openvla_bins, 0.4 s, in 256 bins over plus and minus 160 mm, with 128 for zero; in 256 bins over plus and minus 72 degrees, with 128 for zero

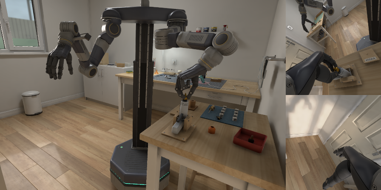R -356 -95 723, -3 96 29, -4 29 -96, 96, tips 15 -12 123, 21 106 124, 4 106 125, -13 107 122, -28 104 102. L 177 2 654, -3 96 28, 95 12 -30, 6, tips 15 -35 124, 24 -60 125, 6 -53 124, -10 -43 56, -22 -42 51. Base. Camera 335, 3 -96 -28

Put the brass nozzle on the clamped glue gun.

128 128 128 128 128 128 255 128 128 128 128 128 128 128 128 128 128 128 128 128 128 128 128 128 129 129 86 115 32 125 146 134 130 116 131 128 121 130 129 129 129 128 128 128 128 128 128
